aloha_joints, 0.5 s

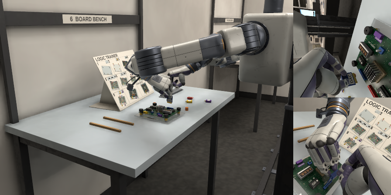R joints 64 15 -86 116 24 -69 81, 431 150 108, 4 34 -94, 87 45 20, 0, tips 21 45 80, 17 48 124, 6 44 74, -10 40 66, -23 39 60. L joints 71 54 -85 93 132 -89 -158, 428 179 90, 3 -67 -74, 100 6 -1, 2, tips 14 -33 125, 16 -56 126, 6 -45 62, -10 -43 56, -22 -42 51. Torso joints 672. Base. Camera -324 1189 433, 64 -72 -27, -75 -66 0
[1.237, 0.949, -1.490, 1.631, 2.304, -1.545, -2.752, 0.02, 0.014, -0.033, 0.125, 0.016, -0.056, 0.126, 0.006, -0.045, 0.062, -0.010, -0.043, 0.056, -0.022, -0.042, 0.051, 1.123, 0.262, -1.503, 2.031, 0.417, -1.201, 1.406, 0.00, 0.021, 0.045, 0.080, 0.017, 0.048, 0.124, 0.006, 0.044, 0.074, -0.010, 0.040, 0.066, -0.023, 0.039, 0.060, 0.672, 0.000, 0.000, 0.000]

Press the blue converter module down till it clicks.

[1.211, 0.958, -1.498, 1.632, 2.290, -1.534, -2.790, 0.00, 0.016, -0.044, 0.121, 0.018, -0.045, 0.122, 0.006, -0.045, 0.062, -0.010, -0.043, 0.056, -0.022, -0.042, 0.051, 1.113, 0.234, -1.525, 2.012, 0.377, -1.190, 1.429, 0.00, 0.021, 0.044, 0.080, 0.017, 0.048, 0.124, 0.006, 0.044, 0.075, -0.010, 0.040, 0.067, -0.023, 0.038, 0.060, 0.673, 0.000, 0.000, 0.000]
